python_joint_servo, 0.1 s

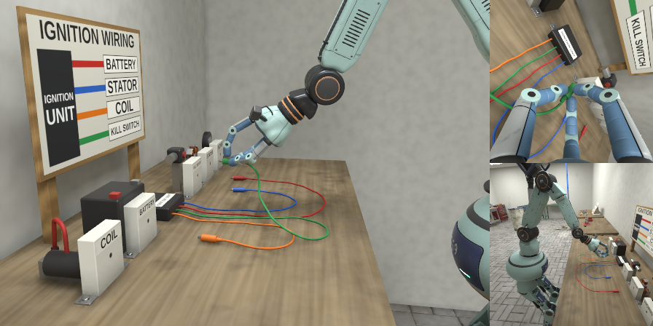R joints 11 19 129 -23 -27 74, 539 -63 119, 77 2 -64, 35 -86 39, 12, tips 0 -15 146, 11 6 145, -13 8 146. Torso joints 276. Base. Camera 363 813 317, 16 -96 -23, -99 -17 0
arm.servo_j([0.186, 0.329, 2.254, -0.400, -0.476, 1.286])
arm.gripper.move(0.012)
arm.move_thumb(0.000, -0.015, 0.146)
arm.move_index(0.011, 0.006, 0.145)
arm.move_middle(-0.013, 0.008, 0.146)
torso.move(0.276)
base.move(0.000, 0.000, 0.000)

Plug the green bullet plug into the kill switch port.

arm.servo_j([0.285, 0.372, 2.169, -0.597, -0.462, 1.426])
arm.gripper.move(0.008)
arm.move_thumb(0.000, -0.013, 0.145)
arm.move_middle(-0.011, 0.005, 0.145)
